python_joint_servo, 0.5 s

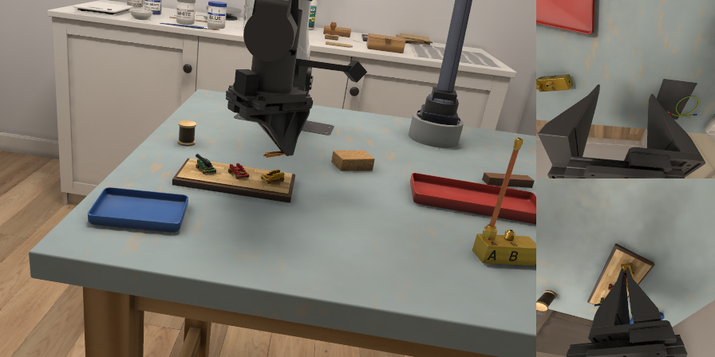R joints 6 16 99 64 90 50, 369 -235 62, 1 0 -100, 69 72 0, 5. L joints 11 27 73 83 89 14, 389 223 112, -6 0 -100, -5 100 0, 75. Camera 1085 -122 325, -90 -17 -40, -23 97 11
right.servo_j([0.104, 0.286, 1.732, 1.118, 1.575, 0.866])
right.gripper.move(0.005)
left.servo_j([0.193, 0.480, 1.276, 1.441, 1.557, 0.239])
left.gripper.move(0.075)

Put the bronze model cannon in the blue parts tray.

right.servo_j([0.057, 0.342, 1.652, 1.175, 1.573, 0.912])
right.gripper.move(0.000)
